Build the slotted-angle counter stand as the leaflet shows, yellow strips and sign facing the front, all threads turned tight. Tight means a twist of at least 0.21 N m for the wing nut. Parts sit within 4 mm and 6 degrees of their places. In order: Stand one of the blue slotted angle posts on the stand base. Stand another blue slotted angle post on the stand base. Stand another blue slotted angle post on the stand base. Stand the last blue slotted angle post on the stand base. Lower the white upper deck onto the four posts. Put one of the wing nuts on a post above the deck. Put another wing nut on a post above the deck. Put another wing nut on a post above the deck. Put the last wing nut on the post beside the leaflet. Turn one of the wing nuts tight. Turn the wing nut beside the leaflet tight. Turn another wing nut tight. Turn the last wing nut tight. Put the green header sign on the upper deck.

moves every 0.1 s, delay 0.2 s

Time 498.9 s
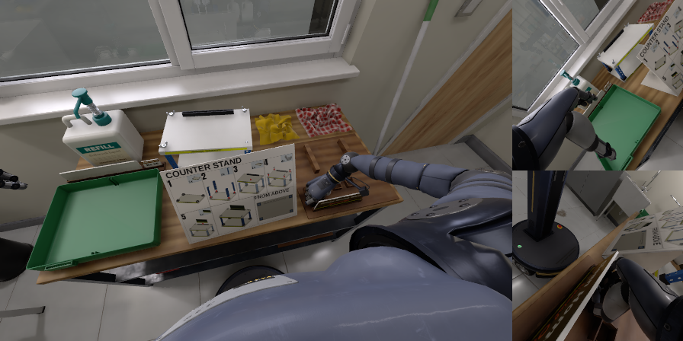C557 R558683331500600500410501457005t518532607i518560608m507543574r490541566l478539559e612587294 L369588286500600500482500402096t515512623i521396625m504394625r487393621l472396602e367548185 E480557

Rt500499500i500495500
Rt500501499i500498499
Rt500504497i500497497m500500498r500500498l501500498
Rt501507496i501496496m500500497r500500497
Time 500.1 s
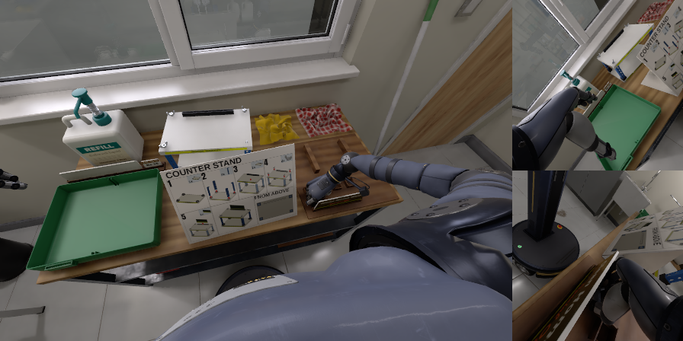C557 R558683331500600500410501457002t518534606i518557608m507544567r490540560l479540554e612587294 L369588286500600500482500402096t515512623i521396625m504394625r487393621l472396602e367548185 E480557

R500494500m500500497r499501498l500501498
R500486501
R499478502
R499468507i501493496m500501499r500501499l500501499e508480504
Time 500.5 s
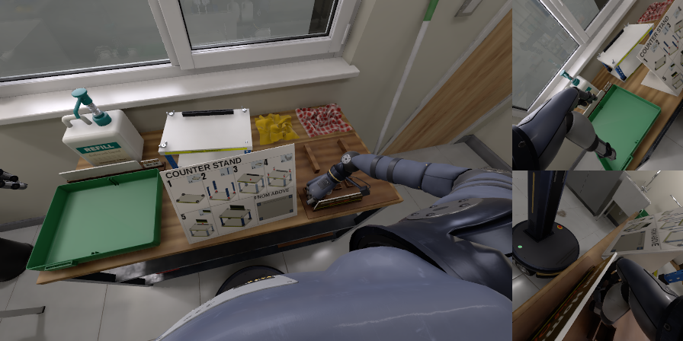C557 R558680331501600500410501457002t518534606i518557608m507544564r490541557l478541552e613585293 L369588286500600500482500402096t515512623i521396625m504394625r487393621l472396602e367548184 E480557

R497461512e507478506
R496456521
R494454528
R493453533
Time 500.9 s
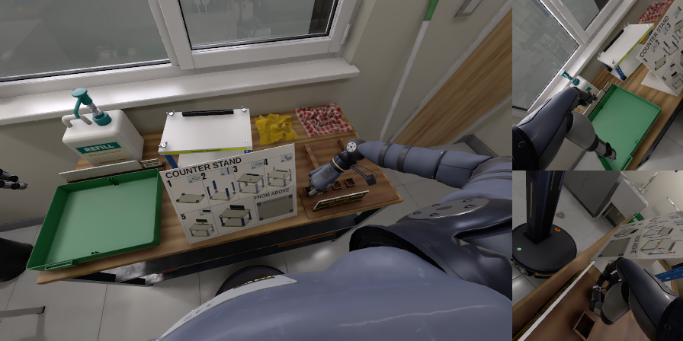C557 R557666335501600501410501457002t518534606i518557608m507545563r490542556l478542551e615578295 L369588286500600500482500402096t515512623i521396625m504394625r487393621l472396602e367548185 E480557

R492453535
R492453536
R493452536
R492453535
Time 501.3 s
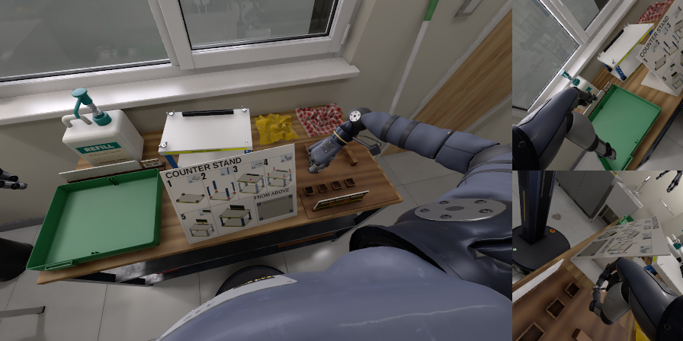C557 R554646349500600500410501457002t518534606i518557608m507545563r490542556l478542551e614574299 L369588286500600500482500402096t515512623i521396625m504394625r487393621l472396602e367548184 E480557

R491454535
R485460534
R478468534e471499529
R467479532e464500532
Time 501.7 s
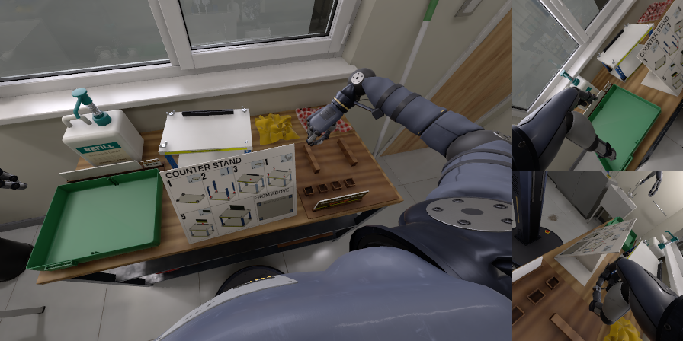C557 R549624366500600500410500457002t518534606i518557608m507545563r490542556l478542551e605575311 L369588286500600500482500402096t515512623i521396625m504394625r487393621l472396602e367548185 E480557

R458489530
R451498523
R448503515
R446507503
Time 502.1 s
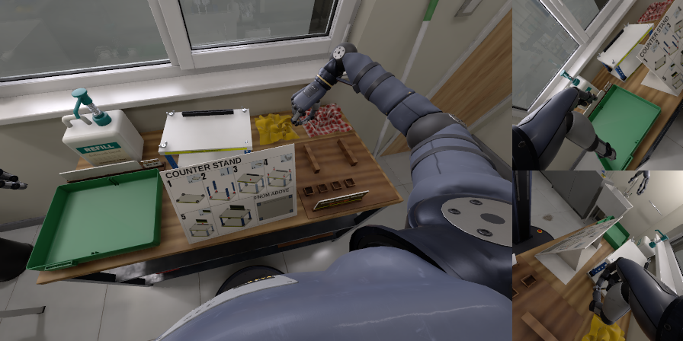C557 R535618378500600500410500457002t518534606i518557608m507545563r490542556l478542551e592575321 L369588286500600500482500402096t515512623i521396625m504394625r487393621l472396602e367548184 E480557

R446510493
R446513486
R446514482501500500500e477510504
R450514482e479508503
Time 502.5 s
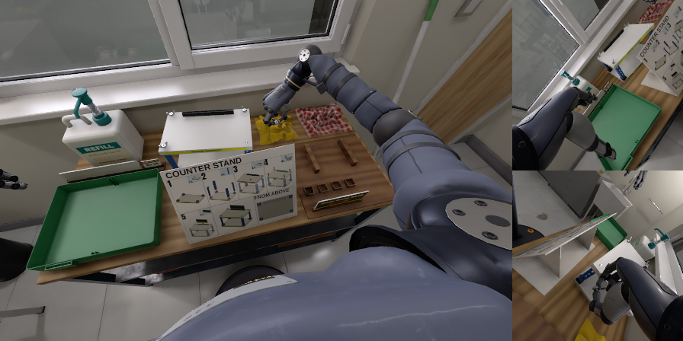C557 R509623378501600500410501457002t518534606i518557608m507545563r490542556l478542551e574580329 L369588286500600500482500402096t515512623i521396625m504394625r487393621l472396602e367548184 E480557

R458511485
R470508489
R481505493
R491503496
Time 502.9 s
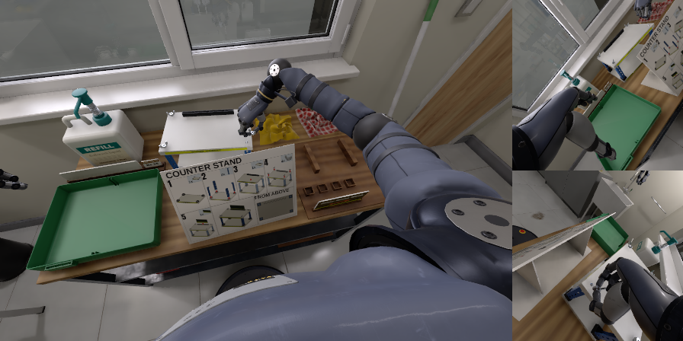C557 R491627372501600500410501457002t518534606i518557608m507545563r490542556l478542551e566583330 L369588286500600500482500402096t515512623i521396625m504394625r487393621l472396602e367548184 E480557

hold
hold
hold
hold
hold
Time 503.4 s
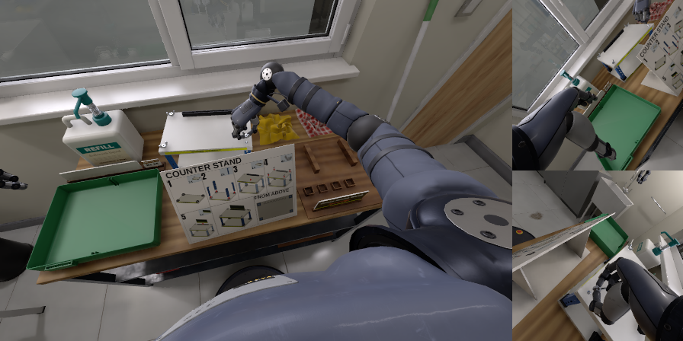C557 R488628371501600501410501457002t518534606i518557608m507545563r490542556l478542551e564584330 L369588286500600500482500402096t515512623i521396625m504394625r487393621l472396602e367548184 E480557

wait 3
R500504500
R501509501
R501512501
R501513500
R500511500
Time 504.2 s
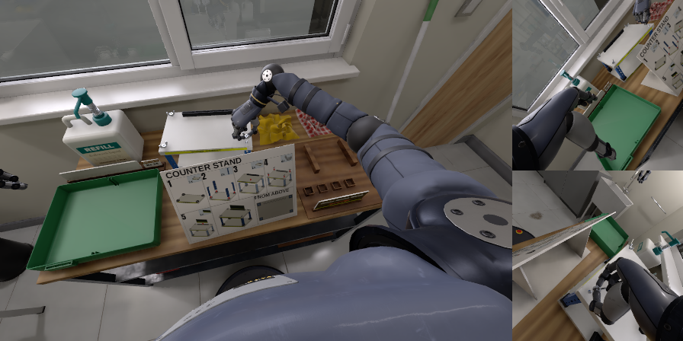C557 R489630371501600501410501457002t518534606i518557608m507545563r490542556l478542551e564584330 L369588286500600500482500402096t515512623i521396625m504394625r487393621l472396602e367548184 E480557

R500508500
R500505500
R501504500
hold
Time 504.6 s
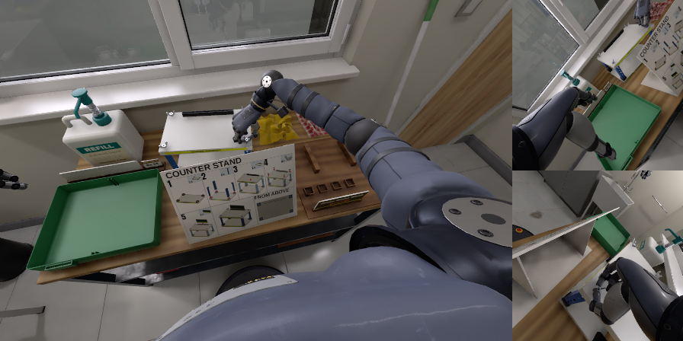C557 R489635371501600500410501457002t518534606i518557608m507545563r490542556l478542551e564586329 L369588286500600500482500402096t515512623i521396625m504394625r487393621l472396602e367548184 E480557

hold
Rt499504498r500501499
hold
R501500500
R501499500
R500498500
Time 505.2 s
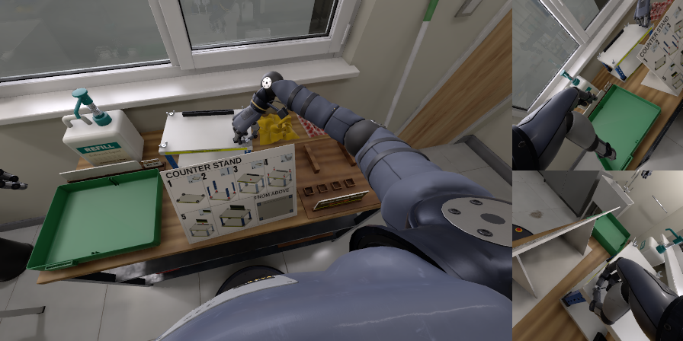C557 R489635371501600501410501457002t517534606i518557608m507545563r490543556l478542551e564586329 L369588287500600500482500402096t515512623i521396625m504394625r487393621l472396602e367548185 E480557

hold
hold
hold
hold
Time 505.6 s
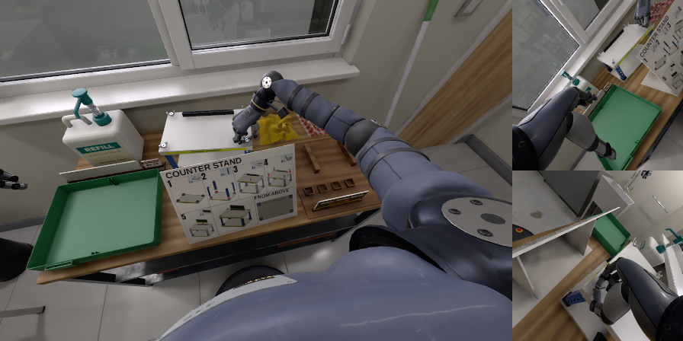C557 R489635371501600501410501457002t517534606i518557608m507545563r490543556l478542551e564586329 L369588286500600500482500402096t515512623i521396625m504394625r487393621l472396602e367548184 E480557

hold
R501498500
R501496500
Ri502492495
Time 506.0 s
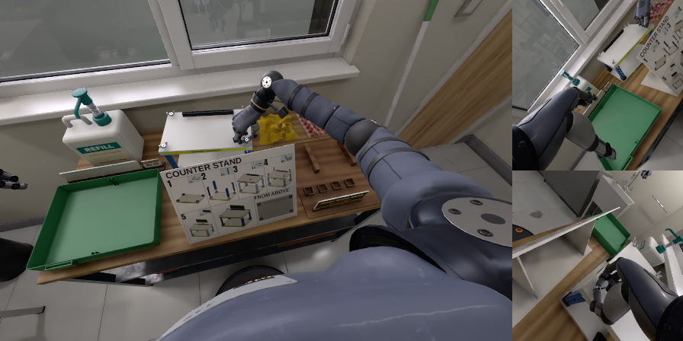C557 R489635371501600501410501457002t517534606i518557608m507545563r490543556l478542551e564586329 L369588286500600500482500402096t515512623i521396625m504394625r487393621l472396602e367548184 E480557

R500500499
R500503499
R501505499
R501504500
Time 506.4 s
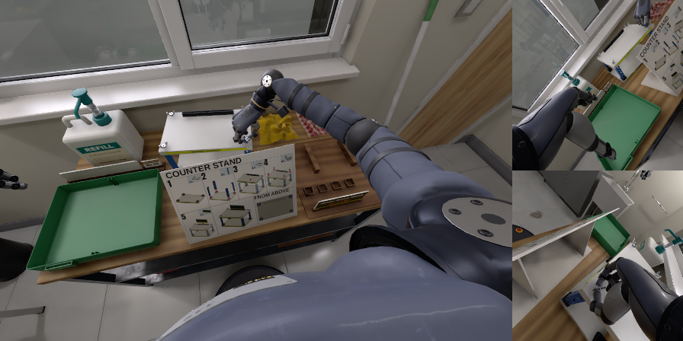C557 R489634371501600501410501457002t517534606i519557608m507545563r490543556l478542551e564586329 L369588286500600500482500402096t515512623i521396625m504394625r487393621l472396602e367548184 E480557

R501504500
hold
hold
hold
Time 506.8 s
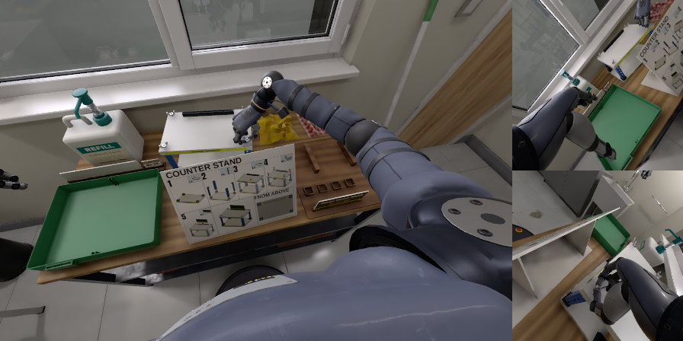C557 R489635371501600501410501457002t517534606i519557607m507545563r490543556l478542551e564586329 L369588287500600500482500402096t515512623i521396625m504394625r487393621l472396602e367548185 E480557

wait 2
R501502500
R501501500
R500499500
Rt501504499
R500498500
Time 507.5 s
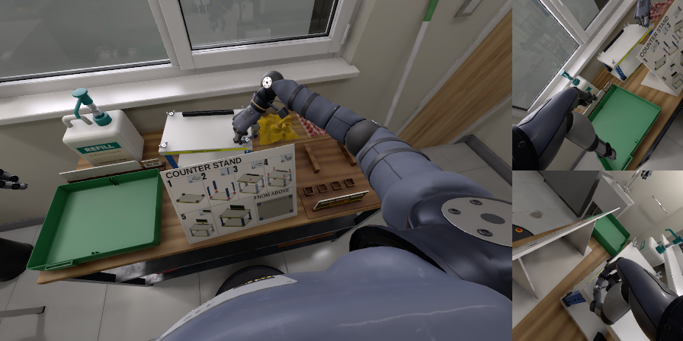C557 R489635371501600501410501457002t517534606i519557607m507545563r490543556l478542551e564586329 L369588286500600500482500402096t515512623i521396625m504394625r487393621l472396602e367548185 E480557

hold
hold
hold
hold
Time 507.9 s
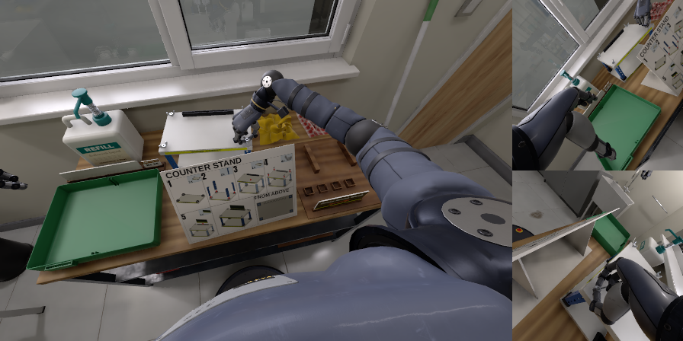C557 R489634371501600501410501457002t517534607i519557608m507545563r490543556l478542551e564586329 L369588286500600500482500402096t515512623i521396625m504394625r487393621l472396602e367548184 E480557

R500499501
R500498501
R499499501
R499501501
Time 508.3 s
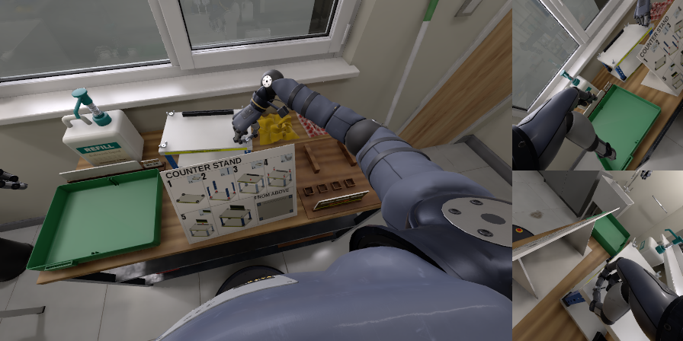C557 R489634371501600501410501457002t517534607i519557608m507545563r490543556l478542551e564586329 L369588286500600500482500402096t515512623i521396625m504394625r487393621l472396602e367548184 E480557

R500503501
R500505501
R500505500
hold
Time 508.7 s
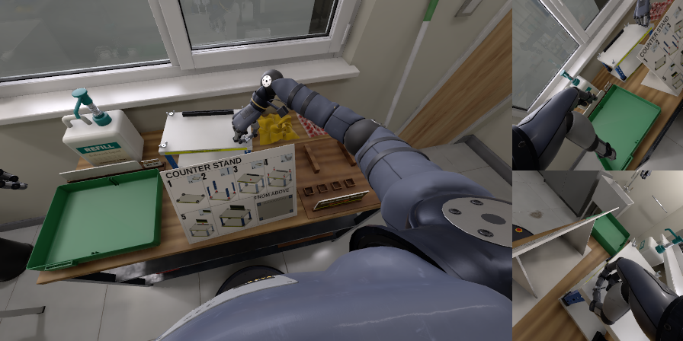C557 R489634371501600501410501457002t517534607i519557608m507545563r490543556l478542551e563586329 L369588286500600500482500402096t515512623i521396625m504394625r487393621l472396602e367548184 E480557

hold
R500503500
hold
hold
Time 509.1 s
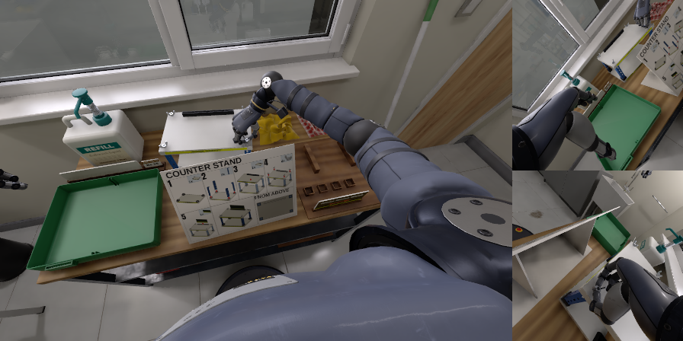C557 R489635371501600501410501457002t517533607i519557607m507545563r490543556l478542551e563587329 L369588286500600500482500402096t515512623i521396625m504394625r487393621l472396602e367548185 E480557

Rt501505497i501493496
hold
R501500501
R501499501
hold
R501498500
hold
R500498500
hold
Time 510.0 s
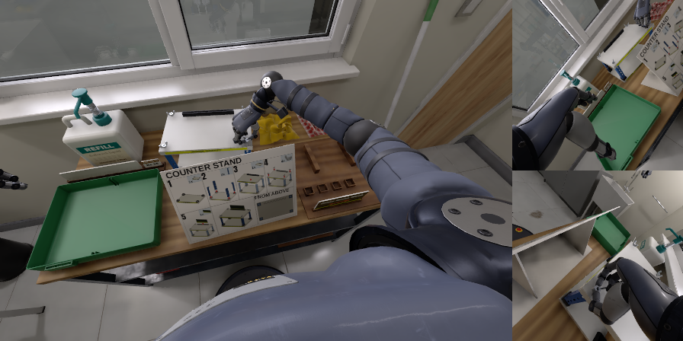C557 R489635371501600501410501457003t518533607i520557608m507545563r490543556l478542551e563586329 L369588286500600500482500402096t515512623i521396625m504394625r487393621l472396602e367548184 E480557

hold
hold
hold
hold
hold
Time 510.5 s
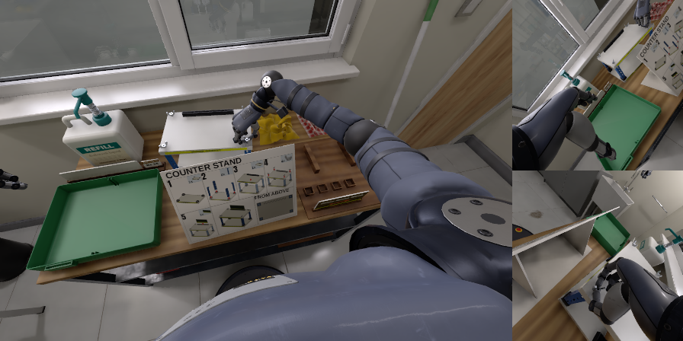C557 R489635371501600501410501457002t518533607i520557607m507545563r490543556l478542551e563586329 L369588286500600500482500402096t515512623i521396625m504394625r487393621l472396602e367548184 E480557

hold
hold
Ri500494497
Rt500502499i500497499
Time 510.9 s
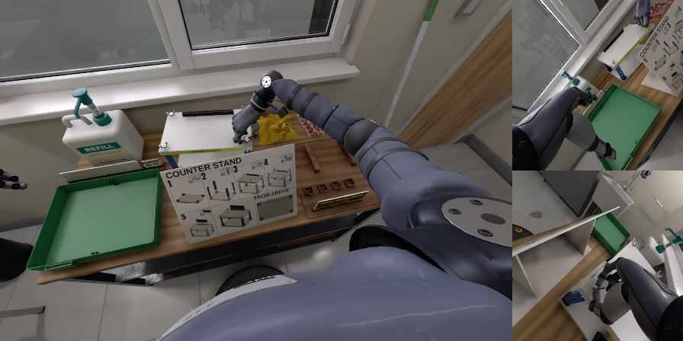C557 R489635371501600501410501457002t518533606i520557607m507545563r490543556l478542551e563586329 L369588286500600500482500402096t515512623i521396625m504394625r487393621l472396602e367548184 E480557

Rt500499500i501500500
Rt500498500i500502500
Rt500496501i500503499
Rt500496501i500504500
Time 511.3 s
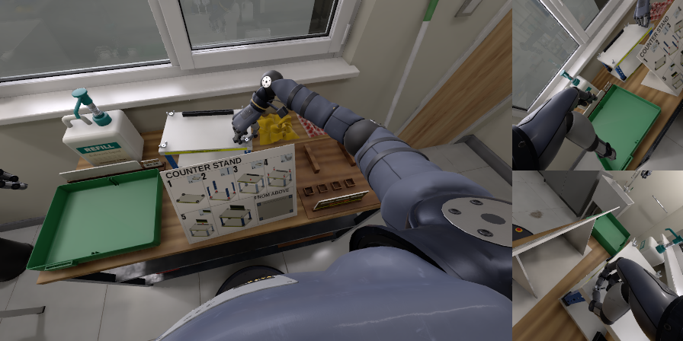C557 R489635371501600501410501457003t518533607i520558608m507545563r490543556l478542551e563586329 L369588286500600500482500402096t515512623i521396625m504394625r487393621l472396602e367548184 E480557

Rt500496500i500504500
Rt499499499i499504500m500499505r500499502l500500502
Rm500499506r500498506l500499503
R500499500m500500506r500499505
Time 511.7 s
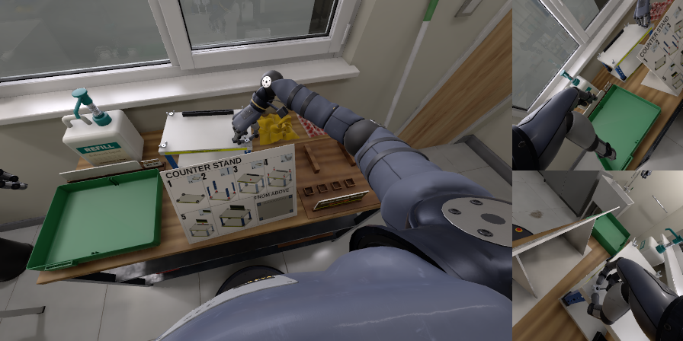C557 R489635371501600501410501457010t518528607i519562608m507545563r490543556l478542551e563586329 L369588286500600500482500402096t515512623i521396625m504394625r487393621l472396602e367548184 E480557

R500497500t500501500i499501500m499500506r500497505l501498505
R500492500m499500505r500498504
R500488500l500500503
R500486500m500500502r500500502l500500502
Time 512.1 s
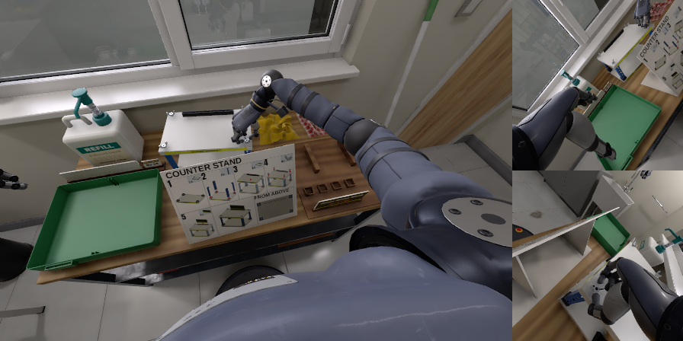C557 R489633371501600501410501457010t517529607i518564607m506544572r490539563l479540557e563586329 L369588286500600500482500402096t515512623i521396625m504394625r487393621l472396602e367548184 E480557

R501486500r500501502
R501489500l501499502
R500493500
R500496500
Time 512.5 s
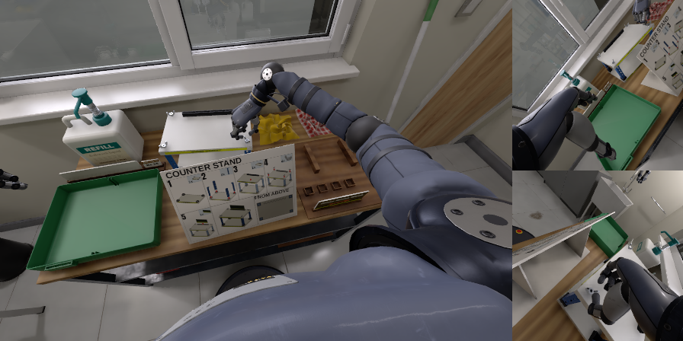C557 R489628371501600501410501457010t518529607i518565607m506543574r490540565l478540558e564584330 L369588286500600500482500402096t515512623i521396625m504394625r487393621l472396602e367548184 E480557

hold
hold
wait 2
R500496500e501493501 L500496500e500496500
R500488500e501485501 L500488500e500489500
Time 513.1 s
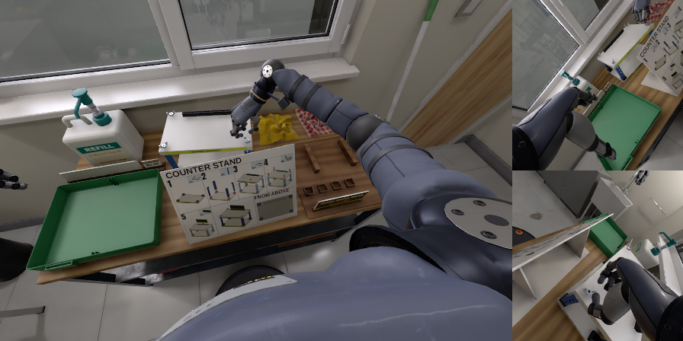C557 R489627371501600501410501457010t518529607i518565607m506543574r490540566l479539560e564584330 L369588286500600500482500402096t515512623i521396625m504394625r487393621l472396602e367548184 E480557

R500481500e501480501 L500481500e500481500
R500480499e500480500 L501480499e500479500
R501483499e500483500 L501484499e500483500
R500491500e500490500 L500490500e500490500
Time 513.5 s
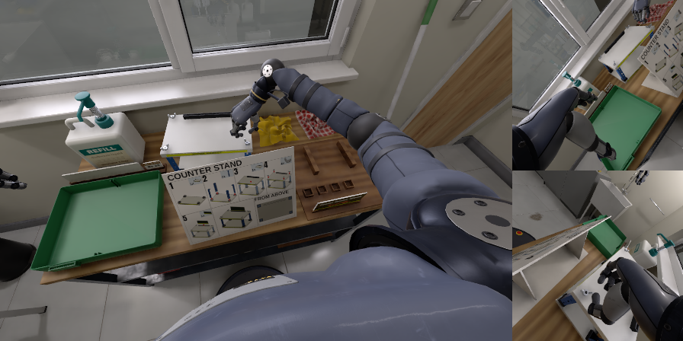C557 R489626371501600501410501457010t518529607i518565607m506543574r490540566l479539560e564581331 L369588287500600500482500402096t515512623i521396625m504394625r487393621l472396602e367546184 E480557

hold
hold
hold
hold
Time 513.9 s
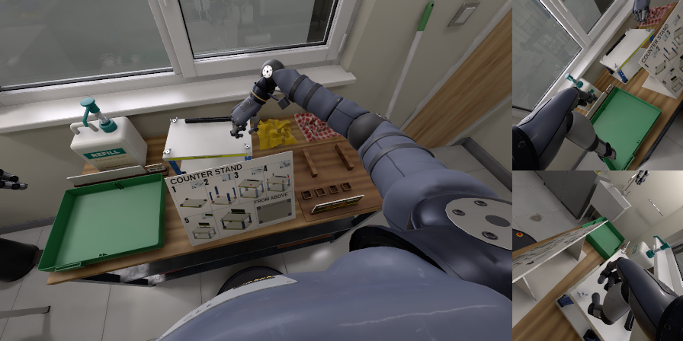C557 R489627371501600501410501457010t518529607i518565607m506543574r490540566l479539560e564583331 L369588286500600500482500402096t515512623i521396625m504394625r487393621l472396602e367547185 E480557

hold
hold
B500500492
B500500479
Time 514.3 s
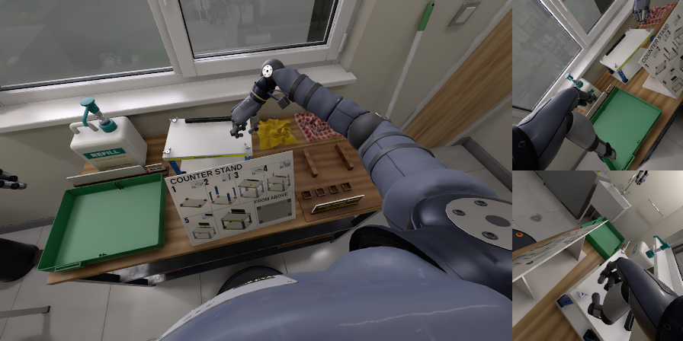C557 R489627371501600501410501457010t518529607i518565607m506543574r490540566l479539560e564583331 L369588286500600500482500402096t515512623i521396625m504394625r487393621l472396602e367547184 E480557

R502500500 L501500501 B500500469
B500500471
B500500484
R499500499
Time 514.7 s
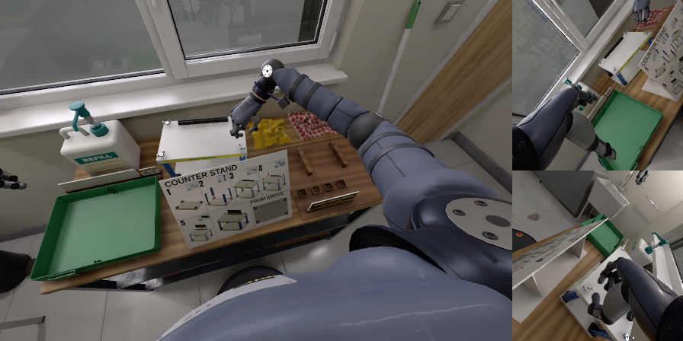C557 R489626371501600501410501457010t518529607i518565607m506543574r490540566l479539560e565583331 L369588287500600500482500402096t515512623i521396625m504394625r487393621l472396602e367547185 E480557

hold
R497499499
hold
hold
